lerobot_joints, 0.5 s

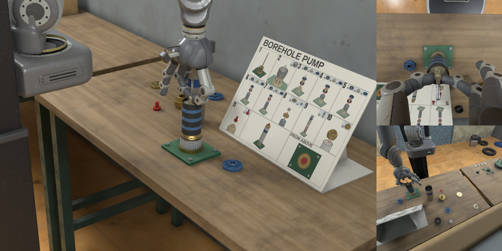R joints 29 20 1 134 -6 31 -125, 394 -178 157, 0 2 -100, 5 100 2, 10, tips 0 -21 158, 30 94 176, 0 13 160, -30 95 176. Torso joints 794. Base. Camera -523 -1358 806, 55 71 -44, 80 -60 2
{"j1.pos": 29.3, "j2.pos": 20.3, "j3.pos": 0.7, "j4.pos": 133.5, "j5.pos": -6.4, "j6.pos": 30.8, "j7.pos": -125.1, "grip.pos": 7, "thumb_x.pos": 0.0, "thumb_y.pos": -20.8, "thumb_z.pos": 158.0, "index_x.pos": 30.3, "index_y.pos": 93.9, "index_z.pos": 176.4, "middle_x.pos": 0.0, "middle_y.pos": 12.8, "middle_z.pos": 160.0, "ring_x.pos": -30.3, "ring_y.pos": 94.9, "ring_z.pos": 176.4, "t1.pos": 794.3, "forward.pos": 0.0, "left.pos": 0.0, "turn_left.pos": 0.0}

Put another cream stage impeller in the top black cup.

{"j1.pos": 26.0, "j2.pos": 18.4, "j3.pos": 0.3, "j4.pos": 131.4, "j5.pos": -8.8, "j6.pos": 35.1, "j7.pos": -122.1, "grip.pos": 25, "thumb_x.pos": 0.0, "thumb_y.pos": -35.2, "thumb_z.pos": 158.0, "index_x.pos": 30.3, "index_y.pos": 112.9, "index_z.pos": 165.4, "middle_x.pos": 0.0, "middle_y.pos": 30.2, "middle_z.pos": 160.1, "ring_x.pos": -30.3, "ring_y.pos": 111.9, "ring_z.pos": 167.4, "t1.pos": 794.3, "forward.pos": -0.2, "left.pos": 0.0, "turn_left.pos": 0.0}
